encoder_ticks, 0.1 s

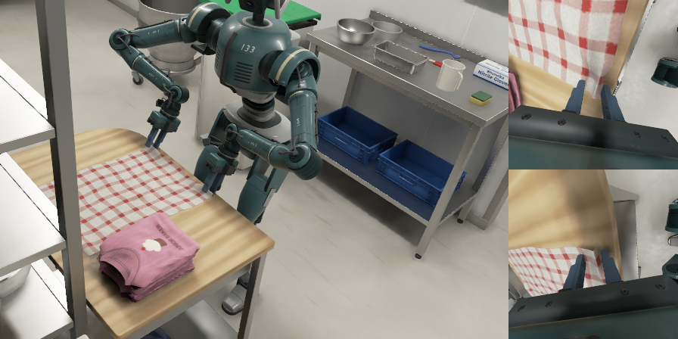R joints 65 45 -115 136 20 -85 17, 316 -159 823, 46 -5 -89, -89 1 -46, 28. L joints 61 48 -110 137 19 -83 11, 311 156 824, 45 0 -89, -89 0 -45, 29. Torso joints 423. Base. Camera 1255 1126 1892, -62 -52 -58, -71 69 14
2793,2556,741,3591,2274,1076,2236,28,2739,2596,798,3604,2261,1109,2178,29,423,0,0,2048

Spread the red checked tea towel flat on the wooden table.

2797,2562,754,3602,2331,1084,2223,29,2748,2601,811,3613,2330,1112,2162,29,423,0,0,2048
